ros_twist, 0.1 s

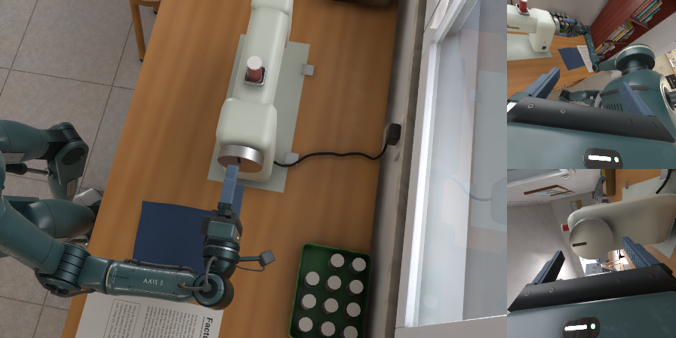R 433 -393 190, 70 72 -1, 3 -4 -100, 107. L 304 72 498, -14 -86 -48, -90 -8 42, 110. Camera 313 -670 1122, 17 28 -94, 83 -56 -2

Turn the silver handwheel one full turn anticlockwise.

right_twist: {linear: {x: 0.027, y: 0.025, z: -0.001}, angular: {x: 0.00, y: 0.00, z: 0.00}}
right_gripper: {position: 0.107}
left_twist: {linear: {x: 0.000, y: 0.000, z: 0.000}, angular: {x: 0.00, y: 0.00, z: 0.00}}
left_gripper: {position: 0.110}
